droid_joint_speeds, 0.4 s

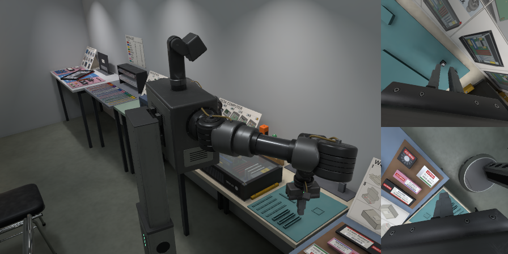R joints 94 61 -113 130 -73 -11 87, 369 -371 232, 0 0 -100, -94 33 0, 0. L joints 66 54 -109 55 -50 9 138, 475 596 51, 0 0 -100, 67 -74 0, 20. Torso joints 882. Base. Camera -323 -1131 1054, 31 85 -42, 93 -37 -7

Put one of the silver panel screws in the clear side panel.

[0.00, 0.00, 0.00, 0.00, 0.00, 0.00, 0.00, 1.00, -0.07, -0.07, -0.01, -0.17, 0.06, 0.08, -0.05, 0.82, 0.000, 0.000, 0.000, 0.000]
